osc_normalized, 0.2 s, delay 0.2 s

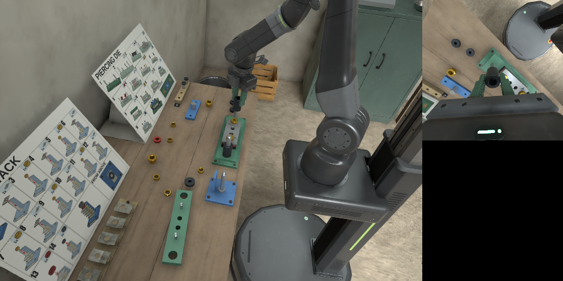R 362 -229 127, -1 0 -100, -69 72 0, 31. Base. Camera 381 665 775, 6 -71 -70, -99 -14 6

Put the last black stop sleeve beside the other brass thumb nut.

[-0.003, -0.002, -0.133, 0.013, -0.001, -0.001, 0.60, 0.000, 0.000, 0.000]
